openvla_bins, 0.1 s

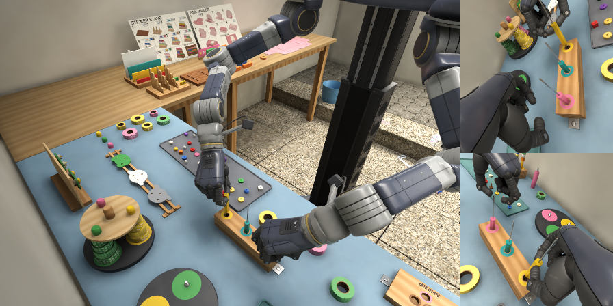R -9 125 709, 28 82 50, -23 56 -79, 2, tips 17 34 106, 18 57 108, 7 45 62, -10 43 56, -22 42 50. L 100 222 595, -3 78 62, 96 20 -20, 13, tips 17 -27 107, 18 -66 108, 6 -44 74, -10 -40 66, -22 -39 60. Base. Camera 1444, 0 -79 -62

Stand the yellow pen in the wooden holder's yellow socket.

128 128 129 128 128 128 0 128 128 128 128 128 128 128 128 128 128 128 128 128 128 128 128 128 128 128 128 128 35 128 128 128 128 128 128 128 128 128 128 128 128 128 128 128 128 128 128
